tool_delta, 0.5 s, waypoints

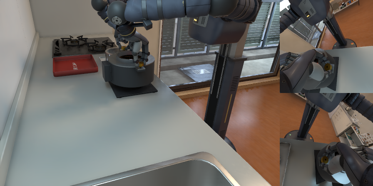R -74 293 1029, 0 100 0, 97 0 -25, 19, tips 16 30 124, 24 65 125, 6 64 125, -10 40 63, -21 39 57. L 5 293 807, 0 100 0, -57 0 -82, 19, tips 14 -29 124, 24 -64 125, 6 -63 125, -10 -40 61, -21 -40 55. Base. Camera 454, 1 47 88, 100 -2 0

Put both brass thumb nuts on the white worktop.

R501501499500501377485t501521492i499491497m500489495r500500495l500501496 L501500499500500377485t503483494i498512496m499507497r500500497l500499497 B500500500
